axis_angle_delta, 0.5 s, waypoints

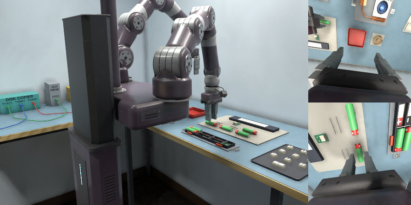R 448 16 41, 1 0 -100, -100 -2 -1, 29. L 503 236 236, 0 0 -100, 0 100 0, 94. Base. Camera -461 -868 431, 54 81 -24, 83 -56 -3

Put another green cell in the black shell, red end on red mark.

right position: 0.0 -0.1 -2.2
left position: 0.0 0.0 0.0; rotation: 0.70 -0.71 0.02 0.1
base: 0.0 0.0 0.0
